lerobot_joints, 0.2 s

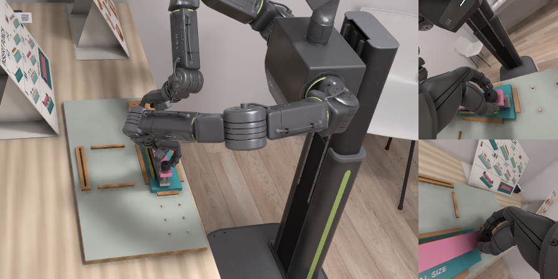R joints 118 12 -134 116 78 -76 149, 464 -104 102, 0 0 -100, 66 -75 0, 32, tips 13 17 104, 20 61 105, 6 61 105, -9 36 48, -18 34 44. L joints 103 25 -124 81 144 -78 -116, 464 102 102, 0 0 -100, 89 46 0, 31, tips 12 -16 105, 20 -60 105, 5 -61 105, -8 -36 48, -19 -35 44. Torso joints 688. Base. Camera 827 1305 1208, -29 -73 -62, -96 26 14
{"right_j1.pos": 118.5, "right_j2.pos": 12.2, "right_j3.pos": -134.0, "right_j4.pos": 116.2, "right_j5.pos": 78.4, "right_j6.pos": -76.2, "right_j7.pos": 148.9, "right_grip.pos": 39, "right_thumb_x.pos": 13.1, "right_thumb_y.pos": 16.8, "right_thumb_z.pos": 104.4, "right_index_x.pos": 20.3, "right_index_y.pos": 60.6, "right_index_z.pos": 104.9, "right_middle_x.pos": 5.6, "right_middle_y.pos": 61.3, "right_middle_z.pos": 104.9, "right_ring_x.pos": -8.8, "right_ring_y.pos": 35.7, "right_ring_z.pos": 48.3, "right_little_x.pos": -18.4, "right_little_y.pos": 34.0, "right_little_z.pos": 44.2, "left_j1.pos": 102.8, "left_j2.pos": 25.1, "left_j3.pos": -123.5, "left_j4.pos": 81.3, "left_j5.pos": 143.8, "left_j6.pos": -77.7, "left_j7.pos": -116.0, "left_grip.pos": 39, "left_thumb_x.pos": 11.8, "left_thumb_y.pos": -16.3, "left_thumb_z.pos": 104.5, "left_index_x.pos": 20.2, "left_index_y.pos": -60.1, "left_index_z.pos": 105.0, "left_middle_x.pos": 5.5, "left_middle_y.pos": -60.5, "left_middle_z.pos": 104.9, "left_ring_x.pos": -8.5, "left_ring_y.pos": -35.5, "left_ring_z.pos": 48.1, "left_little_x.pos": -18.7, "left_little_y.pos": -34.5, "left_little_z.pos": 44.0, "t1.pos": 688.2, "forward.pos": 0.0, "left.pos": 0.0, "turn_left.pos": 0.0}

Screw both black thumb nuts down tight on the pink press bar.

{"right_j1.pos": 121.8, "right_j2.pos": 19.3, "right_j3.pos": -138.8, "right_j4.pos": 125.7, "right_j5.pos": 57.7, "right_j6.pos": -63.2, "right_j7.pos": 131.1, "right_grip.pos": 42, "right_thumb_x.pos": 13.3, "right_thumb_y.pos": 15.3, "right_thumb_z.pos": 104.4, "right_index_x.pos": 20.3, "right_index_y.pos": 62.0, "right_index_z.pos": 104.9, "right_middle_x.pos": 5.6, "right_middle_y.pos": 62.4, "right_middle_z.pos": 104.9, "right_ring_x.pos": -8.8, "right_ring_y.pos": 33.7, "right_ring_z.pos": 54.3, "right_little_x.pos": -18.2, "right_little_y.pos": 33.8, "right_little_z.pos": 46.6, "left_j1.pos": 102.6, "left_j2.pos": 36.3, "left_j3.pos": -120.9, "left_j4.pos": 92.3, "left_j5.pos": 140.9, "left_j6.pos": -59.1, "left_j7.pos": -88.7, "left_grip.pos": 42, "left_thumb_x.pos": 12.7, "left_thumb_y.pos": -15.7, "left_thumb_z.pos": 104.5, "left_index_x.pos": 20.3, "left_index_y.pos": -62.4, "left_index_z.pos": 104.9, "left_middle_x.pos": 5.5, "left_middle_y.pos": -62.5, "left_middle_z.pos": 104.9, "left_ring_x.pos": -8.5, "left_ring_y.pos": -33.5, "left_ring_z.pos": 54.1, "left_little_x.pos": -17.7, "left_little_y.pos": -33.5, "left_little_z.pos": 49.0, "t1.pos": 688.7, "forward.pos": 0.0, "left.pos": 0.0, "turn_left.pos": 0.0}
